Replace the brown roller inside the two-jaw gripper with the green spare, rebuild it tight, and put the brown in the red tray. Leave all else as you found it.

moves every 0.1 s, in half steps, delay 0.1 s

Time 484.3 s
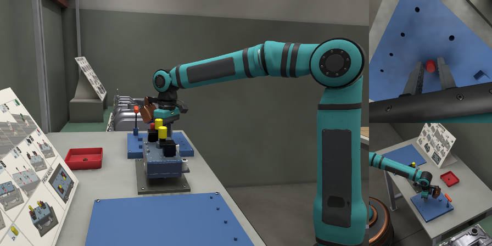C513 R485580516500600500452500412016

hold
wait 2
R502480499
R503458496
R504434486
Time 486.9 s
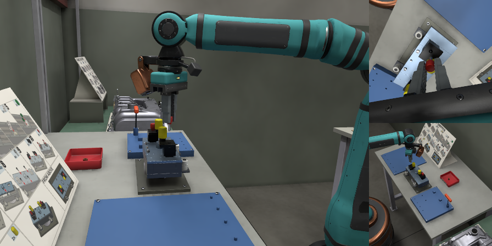C513 R492545441500600500452500412015

hold
hold
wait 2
R502502499
R502506499
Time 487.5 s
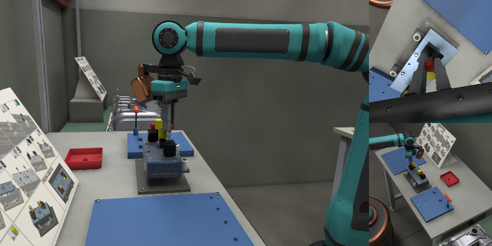C513 R492548441500600500452500412015

R502508499
R503508501
R503508501
R503510501
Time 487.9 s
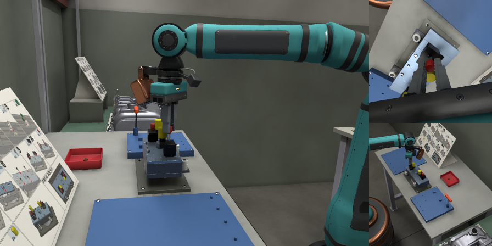C513 R492550441500600500452500412015

R502510499
R502510499
R502510499
R502510499
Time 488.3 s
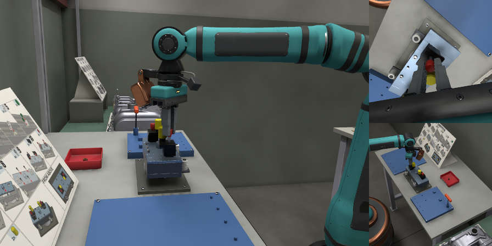C513 R492551441500600500452500412015

R502510499
R502510499
hold
hold
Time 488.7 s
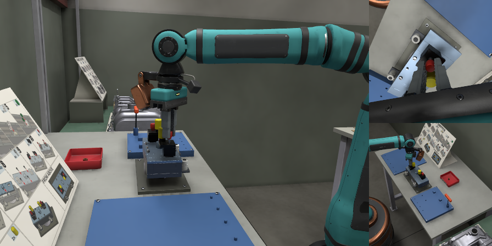C513 R492553441500600500452500412015

hold
hold
R503508501
R503514501
R500518500
